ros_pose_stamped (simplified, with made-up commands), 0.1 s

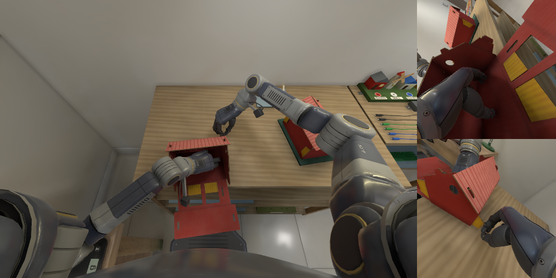R 505 -70 910, -15 -2 -99, -19 98 1, 1, tips 15 41 124, 21 52 124, 6 61 125, -10 40 66, -21 39 60. L 372 20 865, 41 7 -91, -25 97 -4, 78, tips 7 -5 124, 21 -101 124, 6 -96 125, -10 -40 64, -21 -39 59. Base. Head 0 58. Camera 98 -1 1510, 53 0 -85, 0 -100 0
right_pose: {position: {x: 0.5052, y: -0.0703, z: 0.9099}, orientation: {x: 0.096, y: -0.992, z: 0.002, w: 0.076}}
right_gripper: {position: 0.0006}
right_thumb: {thumb_x: 0.0152, thumb_y: 0.0411, thumb_z: 0.1239}
right_index: {index_x: 0.0206, index_y: 0.0522, index_z: 0.1238}
right_middle: {middle_x: 0.0062, middle_y: 0.0612, middle_z: 0.1251}
right_ring: {ring_x: -0.0097, ring_y: 0.0403, ring_z: 0.0658}
right_little: {little_x: -0.0214, little_y: 0.0394, little_z: 0.0595}
left_pose: {position: {x: 0.3723, y: 0.0204, z: 0.8653}, orientation: {x: -0.129, y: 0.968, z: 0.007, w: 0.214}}
left_gripper: {position: 0.0781}
left_thumb: {thumb_x: 0.0073, thumb_y: -0.0053, thumb_z: 0.1244}
left_index: {index_x: 0.0213, index_y: -0.1011, index_z: 0.1244}
left_middle: {middle_x: 0.0064, middle_y: -0.0955, middle_z: 0.1251}
left_ring: {ring_x: -0.0101, ring_y: -0.0404, ring_z: 0.0644}
left_little: {little_x: -0.0210, little_y: -0.0393, little_z: 0.0585}
base: {forward: 0.0000, left: 0.0000, turn_left: 0.000}
head: {pan: 0.001, tilt: 1.012}

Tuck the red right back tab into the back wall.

right_pose: {position: {x: 0.4979, y: -0.0819, z: 0.9095}, orientation: {x: 0.069, y: -0.995, z: 0.008, w: 0.077}}
right_gripper: {position: 0.0000}
right_thumb: {thumb_x: 0.0162, thumb_y: 0.0433, thumb_z: 0.1226}
right_index: {index_x: 0.0203, index_y: 0.0492, index_z: 0.1232}
right_middle: {middle_x: 0.0063, middle_y: 0.0607, middle_z: 0.1250}
right_ring: {ring_x: -0.0097, ring_y: 0.0404, ring_z: 0.0657}
right_little: {little_x: -0.0210, little_y: 0.0394, little_z: 0.0596}
left_pose: {position: {x: 0.3746, y: 0.0292, z: 0.8474}, orientation: {x: -0.131, y: 0.970, z: 0.028, w: 0.205}}
left_gripper: {position: 0.0820}
left_thumb: {thumb_x: 0.0151, thumb_y: 0.0012, thumb_z: 0.1246}
left_index: {index_x: 0.0240, index_y: -0.0948, index_z: 0.1257}
left_middle: {middle_x: 0.0063, middle_y: -0.0957, middle_z: 0.1251}
left_ring: {ring_x: -0.0103, ring_y: -0.0402, ring_z: 0.0636}
left_little: {little_x: -0.0206, little_y: -0.0394, little_z: 0.0588}
base: {forward: 0.0000, left: 0.0001, turn_left: 0.000}
head: {pan: 0.002, tilt: 1.011}
